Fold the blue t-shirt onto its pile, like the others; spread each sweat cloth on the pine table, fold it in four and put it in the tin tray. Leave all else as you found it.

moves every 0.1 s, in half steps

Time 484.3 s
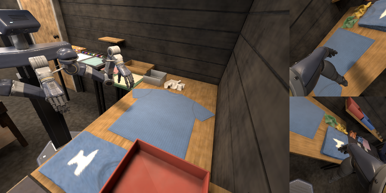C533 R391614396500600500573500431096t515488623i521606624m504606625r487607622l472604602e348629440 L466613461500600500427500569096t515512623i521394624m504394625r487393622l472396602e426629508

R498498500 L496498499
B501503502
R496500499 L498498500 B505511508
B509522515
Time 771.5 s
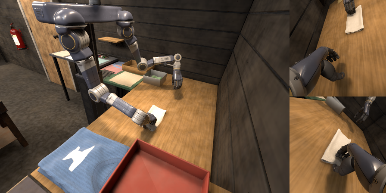C533 R510661410506599512544487589027t516531622i521571625m505574624r488573622l472575609e435606418 L569637507499600508491492599053t515487624i521419625m504419625r487419622l473417609e496599527

R500500502502500498500t501511498i500491499m500494500r500495500l500495500
R500500502t500508498i500492499m500494500r500495500l500495500
R500500502502500498500t500506498i499493498m500494499r500495500l500495500
R499500504t500505498i499493498m500494499r500495500l500495500
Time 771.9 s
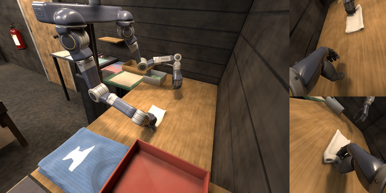C533 R511661411507599514544485588011t516540620i521564624m505567624r488567622l472569609e435606418 L569637508499600508491492599053t515487624i521419625m504419625r487419622l473417609e496599527

R500500502502500498500t500505499r500496500l500496500
R500500502504500499500i500494499
R500500502504500499500t501506498i500494499m500496499r500498500l501498500
R499500504505500497500t501507498i500493499r500497500l501498500
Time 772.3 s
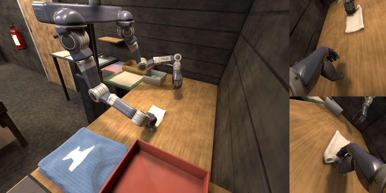C533 R511661411508598516544482588008t516540621i521562624m505564624r488563622l472565609e435605418 L569637507499600508491492599053t515487624i521419625m504419625r487419622l473417609e496599527

Rm500496500l500498500
R498502502502500498500t501508498i500493498
R498500502504500499500t501509497i500492498m500496499r500498499l500498500
R498500502m500496499r500497499l500498500
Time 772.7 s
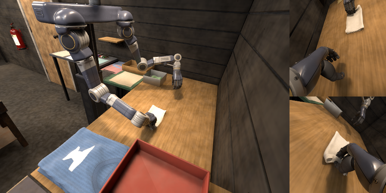C533 R511661412509598519544479587007t516541621i521562625m504563624r488561622l472562609e435605418 L569637507499600508491492599053t515487624i521419625m504419625r487419622l473417609e496599527

Rt500510497i500491498m500495499l500498500
hold
Rr500498500l500499500
Rt501511496i499490497m500495498r500497500l500498500
Rt501512496m500494498
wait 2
R498502500l500499500
Ri500489496m500494498r500498500
hold
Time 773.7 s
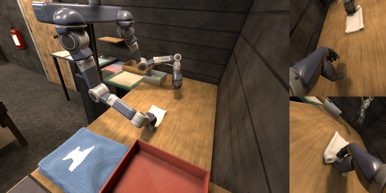C533 R511661412509598519544478587006t516541622i520561625m504562625r487558622l472558609e435605417 L569637507499600508491492599053t515487624i521419625m504419625r487419622l473417609e496599527

hold
R498494502498500502500r500498499
R500486502494500501500t501513495
R501478504491500504500
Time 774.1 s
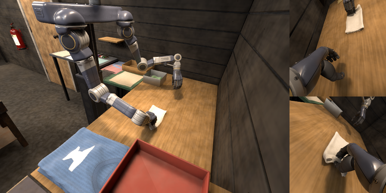C533 R512659412508598516544482588005t516541622i521561625m504561625r487557622l472558609e435606418 L569637507499600508491492599053t515487624i521419625m504419625r487419622l473417609e496599527

R502468509489500506500
R505460515487500506500
R506456520486500508500
R510456524484500507500m500494498
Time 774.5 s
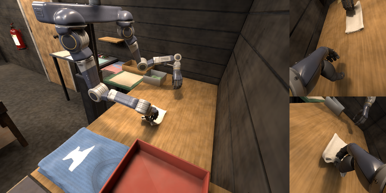C533 R513650416503600506545493589006t516540622i521561625m504561625r487557622l472558609e434606419 L569637507499600508491492599053t515487624i521419625m504419625r487419622l473417609e496599527

R514460531484500507500
R517464536484500509500r500498500
R519468540484500509500
R518474542484500507500l500499500
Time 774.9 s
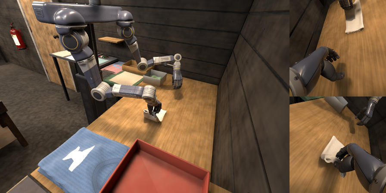C533 R517643424497600493545507589006t516540623i521560625m504560625r487556622l472558609e438605420 L569637507499600508491492599053t515487624i521419625m504419625r487419622l473417609e496599527

R520480545484500507500
R521484547484500507500
R521490547482500509500
R522498545482500507500i500490497
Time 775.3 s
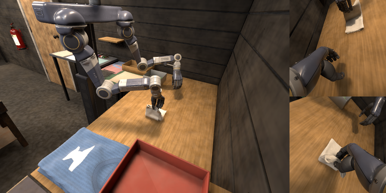C533 R522640434490598480544522587005t516540623i521560625m504560625r487555622l472557609e444602423 L569637507499600508491492599053t515487624i521419625m504419625r487419622l473417609e496599527

R520504545484500507500
R518510544484500507500t501515494
R519516540484500507500i499490497m501494498e532480525
R515524536484500507500
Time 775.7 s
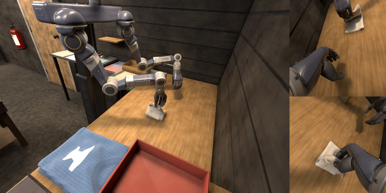C533 R527643443484594469542535584005t516539623i521559625m504560625r487555622l472557609e451599427 L569637507499600508491492599053t515487624i521419625m504419625r487419622l473417609e496599527

R514528533484500507500
R511532527484500507500r500499500l500499500
R508534522484500507500
R505534515487500506500i500490497
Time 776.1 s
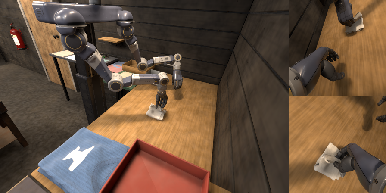C533 R529651448478588457539548578004t516540623i520559625m504559625r487554622l472556609e458594431 L569637507499600508491492599053t515487624i521419625m504419625r487419622l473417609e496599527

R502530509489500504500
R499524504491500502500t501515494
R498516502493500503500
hold
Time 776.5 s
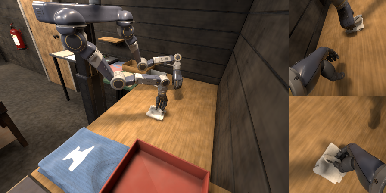C533 R530656449475584452538554575004t516540623i521559625m504559625r487554622l472556609e461591433 L569637507499600508491492599053t515487624i521419625m504419625r487419622l473417609e496599527

R498500500
hold
hold
R499498504
R502498511
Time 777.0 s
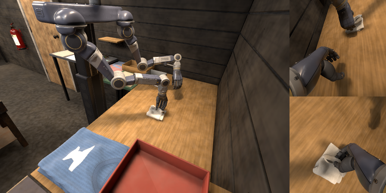C533 R530656449476584452538554575004t516540623i521559625m504559625r487554622l472556609e462591433 L569637507499600508491492599053t515487624i521419625m504419625r487419622l473417609e496599527

R504500513
R504502511502500498500m500495498
R505500515511500494500t500510496i500493497m500496498r500501500l500501500
R505498517520500490500t499500500i500499499m500501500r500506500l500506500
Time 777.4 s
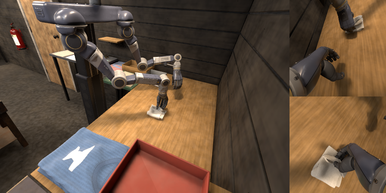C533 R532656453478587457539548578004t516540623i521559625m504559625r487555622l472556609e462590434 L569637508499600508491492599053t515487624i521419625m504419625r487419622l473417609e496599527

R503500515523500488500t499492501i500503500m500503500r500508500l499508500
R504500513525500487500t499490502i500504500m500504500r500508500l501507500
R505500515525500487500t499489501i500505500m500505500r500506500l501506500
R505500515525500489500i500504500l501505500
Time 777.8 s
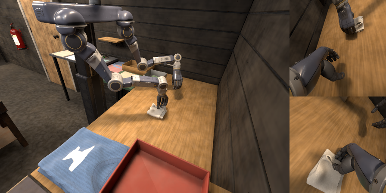C533 R534657457487596474543529585020t515529624i521564625m504564625r487564622l473566609e457594432 L569637507499600508491492599053t515487624i521419625m504419625r487419622l473417609e496599527

R505500515525500489500i500503500m500503500r500503500l500504500
R507500516525500487500t500499500
R505500515525500489500
R504498513523500488500
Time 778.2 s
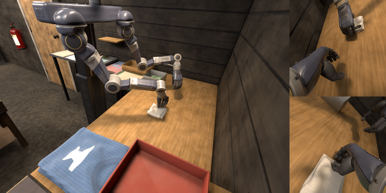C533 R536657462496600492545509589025t515527624i521566625m504566625r487566622l472568609e454596431 L569637507499600508491492599053t515487624i521419625m504419625r487419622l473417609e496599527

R506498513514500492500t500501500
R507498518
R506500520
R506500520
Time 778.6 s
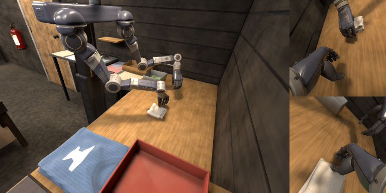C533 R538657465498600496545505589024t515527624i521566625m504566625r487566622l472568609e455596431 L569637507499600508491492599053t515487624i521419625m504419625r487419622l473417609e496599527

R506498520
R506496520t500497500i500503500m500503500r500503500l500503500
R507488518
R507478516t500496500i500504500m500504500r500504500l500504500
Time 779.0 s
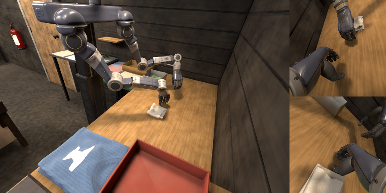C533 R540656470498600496545505589029t515525624i521569625m504569625r487569622l472571609e457594433 L569637507499600508491492599053t515487624i521419625m504419625r487419622l473417609e496599527

R504460511t500497500i500503500m500503500r500503500l500503500
R499446504t500496500i500504500m500504500r500504500l500504500
R495434495
R490430488
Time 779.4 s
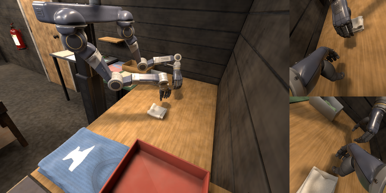C533 R540643470498600496545504589037t514521624i521573625m504573625r487573622l472575609e457594434 L569637507499600508491492599053t515487624i521419625m504419625r487419622l473417609e496599527

R492454490
hold
hold
hold
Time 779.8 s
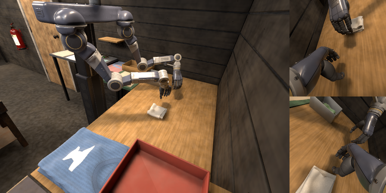C533 R540640470498600496545505589037t514521624i521573625m504573625r487574622l472575609e457594433 L569637507499600508491492599053t515487624i521419625m504419625r487419622l473417609e496599527

R494496491500504500500 L492498490i500499500m500499500r500499500l500499500
R489494482500508500500t501499500r501501500l500501500 L485496481502502500500
R483492474500512500500e482512500 L481496474502504500500
R479490469498514502500i500501500m500501500 L478498469500504500500
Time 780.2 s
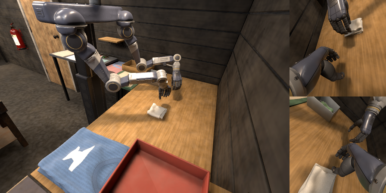C533 R537638465497600496551505586038t515520624i521573625m504573625r488574622l472576609e454596433 L566637503499600509493491599053t515487624i521419625m504418625r487418622l473416609e495599526

R477490463498518502500t500499500 L473500462500504500500
R476488457498522502500i500501500r500501500l500501500 L470500455500506498500
R471486450497524504500 L465500448502506498500
R468484445497528504500t500499500i500501500m500501500l500501500 L462498444502506500500
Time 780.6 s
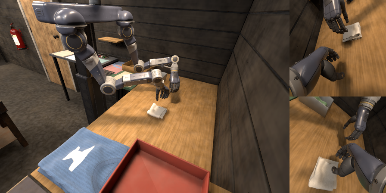C533 R532636455495600495565507576040t515520624i521574625m504574625r488575622l472577609e447600431 L560637493500599510497490599054t515487624i521419625m504418625r487418622l473416609e490602523

R465484438497532504500 L459498439500508500500
R464484436497534504500t500498500i500501500m500501500r500501500l500501500 L457500437500510500500
R464486436495534505500 L457500437502510500500
R466486436495534505500i500501500m500501500r500502500l500502500 L459500439502508500500
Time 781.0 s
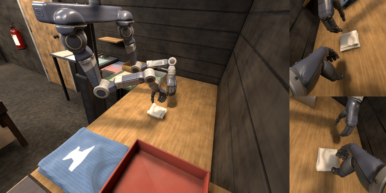C533 R524632441490599494582511556042t515518624i521575625m504575625r488576622l472578609e438604427 L551637479501599511504489599054t515487624i521419625m504418625r487418622l473416609e485604519

R465488438497534504500 L461500441500508500500
R467492441497534504500 L462502442500510500500
R468494443498536502500 L464502444500510498500
R468494443498536498500i500501500 L465500448502508498500
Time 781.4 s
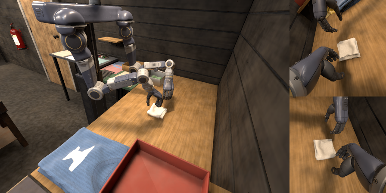C533 R517631428488599496594513531043t515518624i521576625m504576625r488577622l472579609e430606424 L543638467502599512510488599054t515487624i521419625m504418625r487418622l473416609e482605516

R468494445499534496500 L465502450502508500500
R470494447499534496500 L468502453500508500500
R472494448499534496500 L470502455500510500500
R471496450499534496500t500499500m500501500 L472502458500510500500
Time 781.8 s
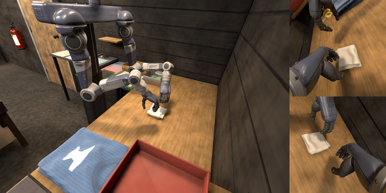C533 R511629416491600498599509505044t515518624i521577625m504576625r488577622l472579609e421607421 L536638456503599513518487598054t515487624i521419625m504418625r487418622l473416609e482605515

R471496451499536496500 L473502460500508500500
R473496452499536494500 L473504462502508500500
R473496452499534494500 L476504465502510498500
R472496454499534496500 L478504467500510498500
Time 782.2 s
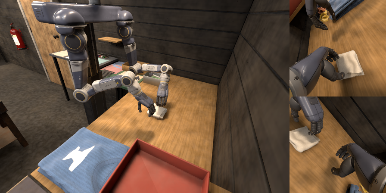C533 R505629405495600500597505478045t515517624i521577625m504577625r488577622l472579609e413607418 L531639448504599514524485596054t515487624i521419625m504418625r487418622l473416609e483605513

R474496454499536496500 L479504469500508500500
R474498454499536496500 L479504473500508500500
R472498454499534496500 L482506476500508500500
R472498454499534496500 L484506478500510500500e516496499
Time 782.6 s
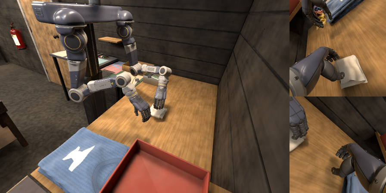C533 R500628395498600500588502453045t515517624i521577625m504577625r488577622l472579609e407607417 L527641442505599514530485594054t515487624i521419625m504418625r487418622l473416609e485605512

R474500454499536496500 L486506479502510500500
R476500455498536498500 L487506483502508498500
R476500455498534500500 L487506485500508498500
R479500453500534500500 L490508488500508500500
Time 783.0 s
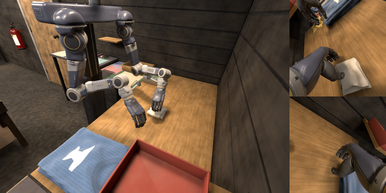C533 R496628386500600500574500433045t515517624i521577625m504577625r488577622l472579609e404607417 L525642438507599515536483592054t515487624i521419625m504418625r487418622l473416609e488604511

R481502453500534500500 L492508490500510500500
R482504456500534500500 L493508493500510500500
R484506458500532500500 L494508497502508500500
R487504461498530500500 L496508499502506500500
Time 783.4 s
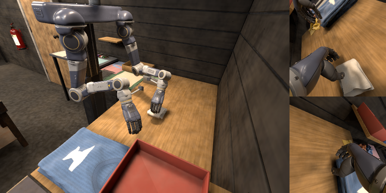C533 R492630375500600501555500416045t515517624i521577625m504577625r488577622l472579609e407607418 L524644437507598516542483589054t515487624i521419625m504418625r487418622l473416609e490603510

R490504466498526500500 L498510500500504500500
R490504469500522500500 L500514500
R491502474500520500500 L498520502
R492502480500516502500 L498522502
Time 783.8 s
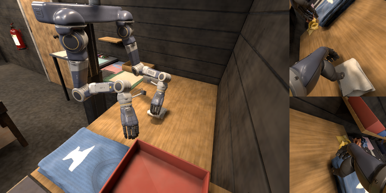C533 R490631368500600500537500407045t515517624i521577625m504577625r488577622l472579609e411607419 L524648436507598516544483588054t515487624i521419625m504418625r487418622l473416609e489603510

R495502485500512500500 L498518502
R496500489500510500500 L498512502
R497500495 L498508502
R498500500
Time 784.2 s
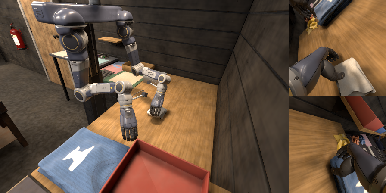C533 R489631365500600500531500405045t515517624i521577625m504577625r488577622l472579609e413608420 L524651436507598516544483588054t515487624i521419625m504418625r487418622l473416609e489604510

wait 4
R500498502 L500498502
hold
hold
hold
L500518502
L500536502
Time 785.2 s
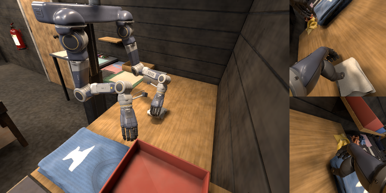C533 R489631366500600500532500405045t515517624i521577625m504577625r488577622l472579609e413608420 L524651436508599515544483588054t515487624i521419625m504418625r487418622l473416609e488604510

L498538502500502498500
L498528500
L498520500
L500514502r500503500l500503500
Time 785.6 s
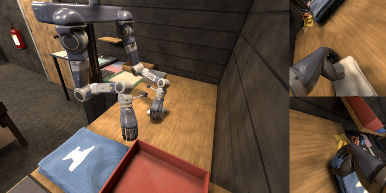C533 R489631365500600500532500405045t515517624i521577625m504577625r488577622l472579609e413608420 L524659436508598516544482588054t515487624i521419625m504418625r487418622l473416609e488604510

Lt500495500i500503500m500502500r500506500l500506500
Lt500497500m500504500r500503500l500502500
L501500504502500498500t500496500i500502500m500501500r500504500l500503500
L501500506504500499500t500490499i500505500m500503500r500503500l500503500
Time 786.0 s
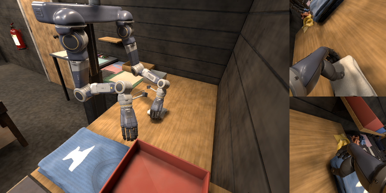C533 R489631366500600500532500405045t515517624i521577625m504577625r488577622l472579609e413608420 L524660437509598517544481588048t515485624i521421625m504421626r487422622l473420609e488604510

L501500504t500498500i500503500m500504500l500502500
L499500504502500498500t500497500m500502500r500504500l500503500
L499500504502500498500t500491499i500505499m500504499r500504500l500504500
L501500506504500499500t501483497i500509499m500505499r500504500l500504500
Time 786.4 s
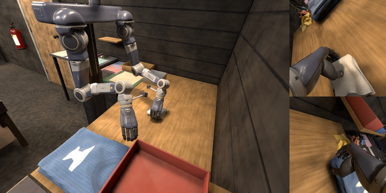C533 R489631365500600500532500405045t515517624i521577625m504577625r488577622l472579609e413608420 L525660438510598519544479587041t515480624i521424625m504424625r487427622l473424609e488604510

L501500506505500497500t502481495i500511498m500506498r500503500l500503500
L501500504505500497500t501484496i500509499m500506499r500504500l500504500
L499500504504500499500t501489497i500507498m500506499r500505500l500505500
L499500504505500497500i500507499
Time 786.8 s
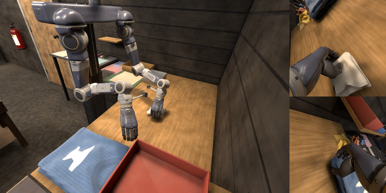C533 R489631366500600500532500405045t515517624i521577625m504577625r488577622l472579609e413608420 L525660439511597523544475586017t516465621i521433624m504431624r488432622l472430609e489604510

L499502504507500495500t500491498i500507499m500505500r500504500l500504500
L499502504507500497500i500507499
L501500506507500497500t500491497i500508498m500504499r500503500l500503500
L503502507507500495500t500490497m500505499r500503500l500503500
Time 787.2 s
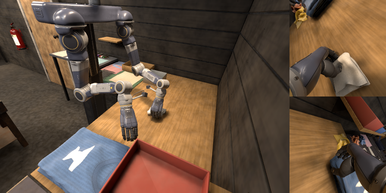C533 R489631365500600500532500405045t515517624i521577625m504577625r488577622l472579609e413608420 L526660440514595528543469585013t516462621i521436624m504434624r488436622l472434609e489603509

L501502504509500494500i499508498r500503500
L501502504511500494500
L501502504509500496500t500491497i499509498m500504499r500502500l500502500
L501502504507500497500t500490497i500509498m500504499r500502500
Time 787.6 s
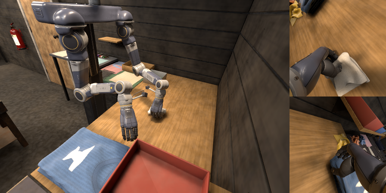C533 R489631365500600500532500405045t515517624i521577625m504577625r488577622l472579609e413608420 L526660440518592534541462582011t517462621i520437625m504436624r488438622l472437609e491603508

L499502504504500499500m500504499
Lm500504499r500502500l500501500
Lt500489496i500509497m500505499l500501500
hold
Lt500488496l500501500
Lr500502500
